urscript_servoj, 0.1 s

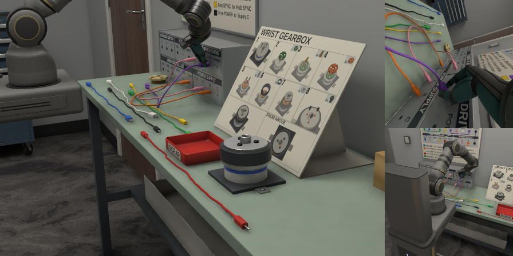R joints 3 44 -13 83 -113 -62 31, 586 14 933, 42 7 -90, -1 100 7, 3, tips 17 29 104, 14 52 105, 6 38 53. Torso joints 566. Base. Camera -57 -1496 1224, 35 89 -30, 93 -38 -4
servoj([0.0586, 0.7674, -0.2332, 1.4473, -1.9761, -1.0855, 0.5411])
rq_move(246)
set_thumb([0.017, 0.029, 0.104])
set_index([0.014, 0.052, 0.105])
set_middle([0.006, 0.038, 0.053])
set_torso([0.566])
set_base([0.000, 0.000, 0.0000])

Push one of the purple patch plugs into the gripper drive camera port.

servoj([0.0621, 0.7867, -0.2332, 1.4183, -1.9707, -1.0823, 0.5476])
rq_move(255)
set_thumb([0.017, 0.059, 0.089])
set_index([0.019, 0.021, 0.089])
set_base([0.000, 0.000, -0.0003])
